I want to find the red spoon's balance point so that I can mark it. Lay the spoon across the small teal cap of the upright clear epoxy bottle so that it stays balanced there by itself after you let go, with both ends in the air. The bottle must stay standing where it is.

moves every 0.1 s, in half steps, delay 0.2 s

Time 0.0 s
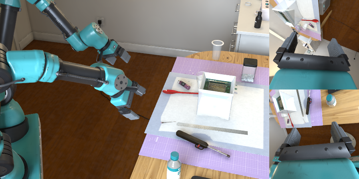C535 R503695506559578522479541411094 L482712615561578514431543558094

hold
L506504502496496499500
L513510506492492499494
L527522513483482501500
L544534521473470500491
L557542527466460500500
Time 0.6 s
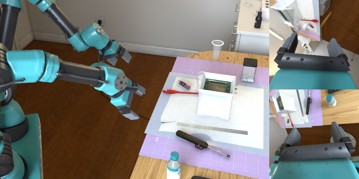C535 R503695506559578522479541411094 L486714616560579513427547550088

L563548531462454500495
L567550532460452500500
L567550532460452500494
L567550532462452500500
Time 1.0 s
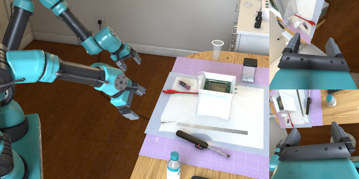C535 R503695506559578522479541411094 L499724622557582510418556509077

L567550532461452502495
L567546532463452503500
L566544530468452502500
L563544531468454502494
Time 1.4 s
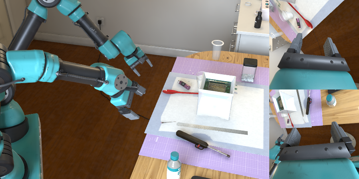C535 R503695506559578521479541411094 L514736630553585505422550462066

L562544530467454504500
L566548530467450506495
L566548530468450507500
L567550532468450507494
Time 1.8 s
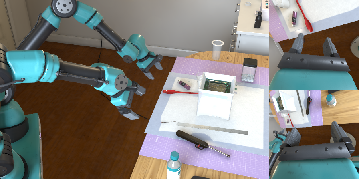C535 R503695506559578521479541411094 L528746636549587501442534426055

L567548532467448506500
L562546530470452507497
L551538525477460507500
L536528518482470505500
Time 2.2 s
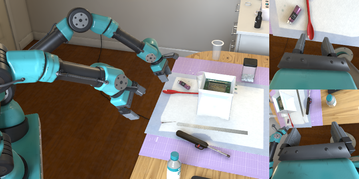C535 R503695506559578521479541411094 L542757643545589497474509404046

L522516511489482501500
L511506506
L504502501500498500500
hold
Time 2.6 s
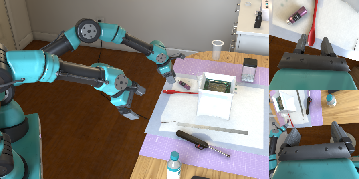C535 R503695506559578522479541411094 L548761646543590495489500401046

hold
L509504499500500500481
L520512498501500498480
L537526497499500496500
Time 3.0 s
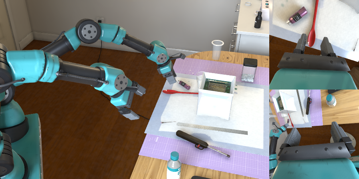C535 R503695506559578522479541411094 L549762646543590496490500401044

L551536498499500496490
L562542497500500494500
L564542498501500492500
L556542497500500494500
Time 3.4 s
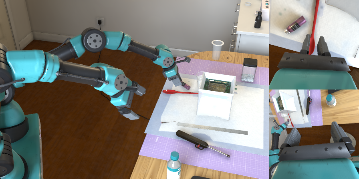C535 R503695506559578521479541411094 L559769645546589495490500401025

L540538498
L528536499501498498500
L520534498
L511522499
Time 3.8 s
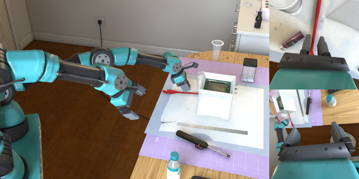C535 R503695506559578521479541411094 L568776645549587495490500401025

L504514499
hold
hold
L502500501500500500490
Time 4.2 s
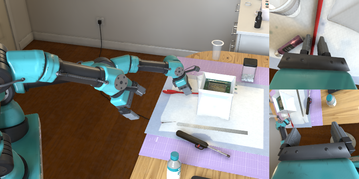C535 R503695506559578522479541411094 L570781644549587496491500400025

L502500501500500500475
hold
hold
hold
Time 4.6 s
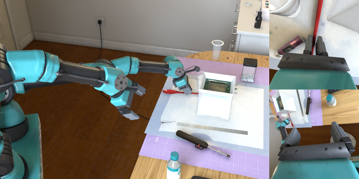C535 R503695506559578522479541411094 L570781644549587496491500400011

hold
hold
hold
R500500487500502500500 L496486501
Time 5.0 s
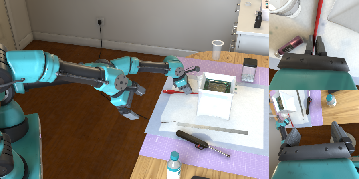C535 R503695506559578522479541411094 L570781644549587496491500400011

R501500471500506500500 L494468500
R504500449500512500500 L489440501
R506500428500516500500 L487418502
R506498416500518500500 L482398503
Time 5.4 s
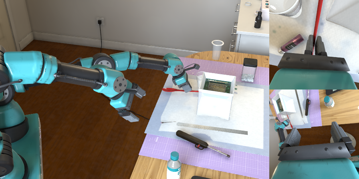C535 R503695500560578519474541412094 L569774644549587496491500400011

R505500413500520500500 L481396500
R504500415500520500500 L480394502
R505500413500520500500 L481392500
R506500411498518499500 L480392496
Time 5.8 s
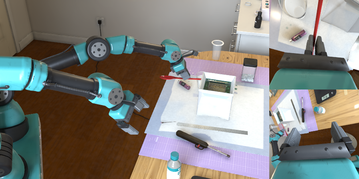C535 R504695481562578510462541417094 L565752645549587496491500400011

R507500414498518499500 L481398488
R505498420500518500500 L479418460498502499500
R503500432500516500500 L482442427498504499500
R503500453500510500500 L484470407500504500500
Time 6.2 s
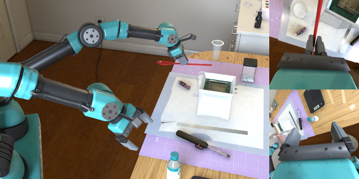C535 R506695462563578502451541423094 L561730641549587495490500400011

R502500473498506499500 L486494394
L488508393500504500500
L488510395
L486510393498504499500
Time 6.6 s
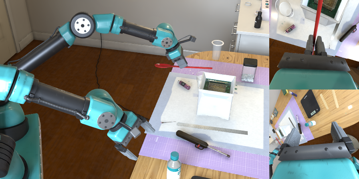C535 R506695455563578498447541426094 L558727619549587494488500401011

L488510393498504499500
L488510393500504500500
L489510391500504500500
L487510391500504500500
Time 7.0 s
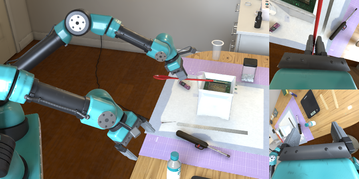C535 R506695455563577498447541426094 L555729595550587493485500401011

L488512393500504500500
L488510395498504499500
L487512391498504499500
L488510395500504500500
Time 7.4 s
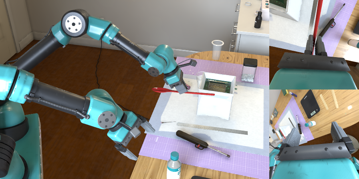C535 R506695455563578498447541426094 L552732571550586491482500402011

L490510396
L488510393500504500500
L488510393
L488508393498504499500
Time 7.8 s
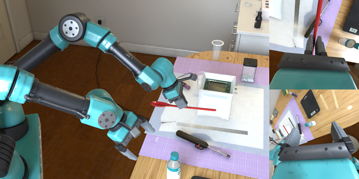C535 R506695455563578498447541426094 L550734547549586490480500402010

L488510395498504499500
L488510395500504500500
L488510395500504500500
L489510404
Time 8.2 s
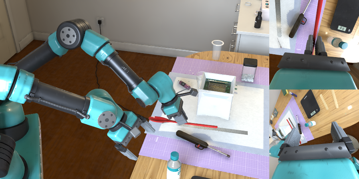C535 R506695455563577498447541426094 L547736524549586488477500403010

L490508415500502500500
L495504444501502498500
L497502470
L499502489
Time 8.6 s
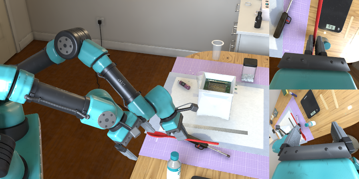C535 R506695455563577498447541426094 L545738506550586488476500403011

hold
hold
hold
L499502489
L501504477
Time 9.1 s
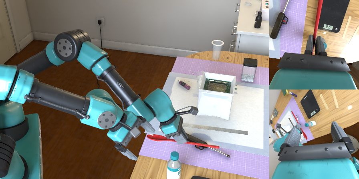C535 R506695455563577498447541426094 L545738504550586488476500403011

L503510459
L505514447
L503520457
L502522475
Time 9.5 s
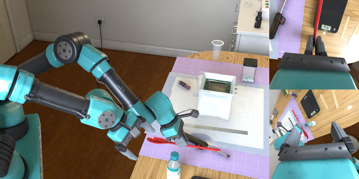C535 R506695455563577498447541426094 L545739499550586488476500403011

L501520490
L499514496
L500508500
hold
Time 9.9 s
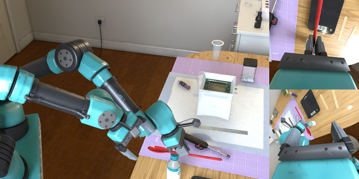C535 R506695455563577498447541426094 L546743493550586488476500403011

hold
hold
L500500500499500502521
hold
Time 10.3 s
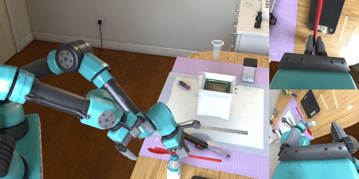C535 R506695455563577498447541426094 L546744493550586488476500403011

hold
hold
L499498502500500500507
L497488501
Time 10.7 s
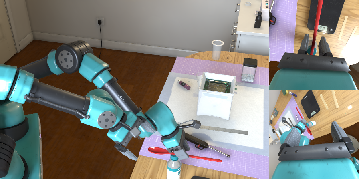C535 R506695455563577498447541426094 L546744493549586487475500403032

L496476501500500500519
L487456502
L477438507500500500531
L461424510
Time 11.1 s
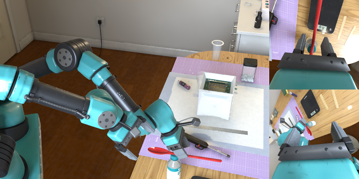C535 R506695455563577498447541426094 L545741493549586487476500403052

L450424513500500500526
L452432512
L463448511500500500510
L475466507
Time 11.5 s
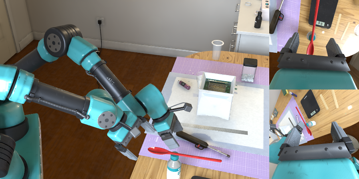C535 R506695455563577498447541426094 L535723495550586487475500403092

L487482502
hold
hold
hold
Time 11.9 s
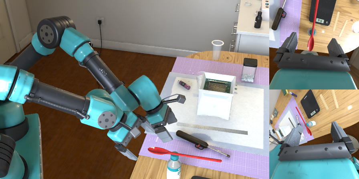C535 R506695455563577498447541426094 L531718496550586487475500403094

hold
L500500500
hold
hold
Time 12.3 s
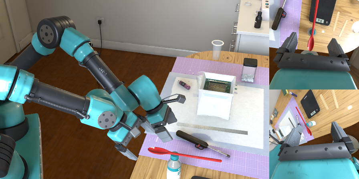C535 R506695455563577498447541426094 L531718496550586487475500403094

hold
hold
hold
hold
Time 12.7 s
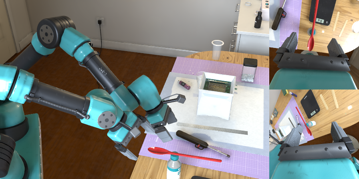C535 R506695455563577498447541426094 L531718496550586487475500403094

done
